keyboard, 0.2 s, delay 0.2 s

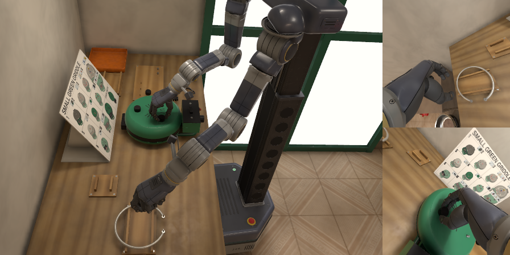R -48 969 1066, 1 100 0, -97 1 -26, 19, tips 16 28 124, 24 63 125, 6 62 125, -10 41 58, -21 40 52. L -53 884 582, 0 100 0, 95 0 32, 42, tips 15 -18 124, 23 -75 126, 6 -75 125, -10 -40 66, -21 -39 60. Base. Camera 1092, 5 69 72, 100 -8 0

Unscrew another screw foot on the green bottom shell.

R> q19 x15
